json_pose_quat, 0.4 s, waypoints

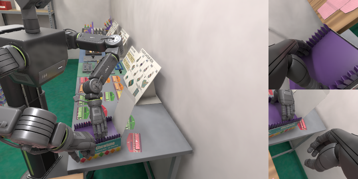R 503 -371 214, 0 0 -100, 50 87 0, 13, tips 13 26 105, 20 52 105, 5 52 105, -8 33 56, -18 32 50. L 425 -148 92, -3 3 -100, -62 79 4, 81, tips 11 5 103, 17 -98 99, 4 -91 102, -10 -97 98, -24 -98 78. Base. Camera 721 -669 643, -21 85 -49, 96 27 6
{"right": {"position": [0.503, -0.371, 0.214], "rotation": [0.002, -0.259, -0.966, -0.001], "gripper": 0.013, "thumb": [0.013, 0.026, 0.105], "index": [0.020, 0.052, 0.105], "middle": [0.005, 0.052, 0.105], "ring": [-0.008, 0.033, 0.056], "little": [-0.018, 0.032, 0.050]}, "left": {"position": [0.425, -0.148, 0.092], "rotation": [0.009, 0.325, -0.945, -0.017], "gripper": 0.081, "thumb": [0.011, 0.005, 0.103], "index": [0.017, -0.098, 0.099], "middle": [0.004, -0.091, 0.102], "ring": [-0.010, -0.097, 0.098], "little": [-0.024, -0.098, 0.078]}, "base": [0.000, 0.000, 0.000]}

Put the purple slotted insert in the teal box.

{"right": {"middle": [0.005, 0.052, 0.106], "ring": [-0.009, 0.034, 0.055]}, "left": {"position": [0.426, -0.149, 0.084], "rotation": [0.001, 0.325, -0.946, 0.000], "thumb": [0.013, 0.021, 0.097], "index": [0.017, -0.100, 0.098], "middle": [0.003, -0.100, 0.099], "ring": [-0.011, -0.101, 0.096], "little": [-0.024, -0.097, 0.078]}, "base": [0.000, 0.000, -0.001]}
